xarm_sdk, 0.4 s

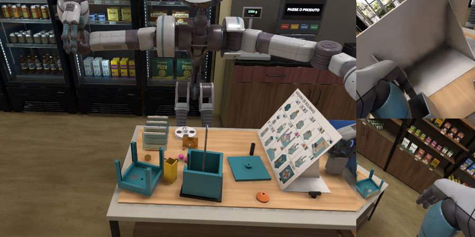R 495 -543 477, 0 0 -100, 100 0 0, 119, tips 21 -14 152, 30 130 154, 6 130 155. L 743 568 111, 0 0 -100, 4 100 0, 30, tips 22 -23 153, 22 -92 154, 9 -55 80. Base. Camera 1608 -92 764, -87 -1 -50, -2 100 1
right.set_servo_cartesian([495.4, -542.5, 477.3, -179.9, 0.0, 90.0])
right.set_gripper_position(850)
right.move_thumb(21.3, -13.6, 151.9)
right.move_index(29.9, 129.6, 153.6)
right.move_middle(5.7, 130.3, 154.5)
left.set_servo_cartesian([742.9, 567.6, 111.2, 180.0, 0.2, 177.9])
left.set_gripper_position(213)
left.move_thumb(21.6, -23.2, 153.1)
left.move_index(21.7, -92.1, 154.4)
left.move_middle(8.6, -54.6, 79.8)
base.move(0.0, 0.0, 0.0)

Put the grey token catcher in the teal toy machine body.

right.set_servo_cartesian([494.9, -542.9, 477.2, -179.9, 0.0, 90.0])
right.move_thumb(21.2, -13.5, 151.9)
left.set_servo_cartesian([742.0, 566.5, 192.9, 179.5, 0.3, 177.9])
left.set_gripper_position(107)
left.move_thumb(23.3, -42.4, 149.9)
left.move_index(24.0, -73.2, 150.5)
left.move_middle(8.6, -55.4, 79.1)
base.move(-0.1, 0.0, 0.0)
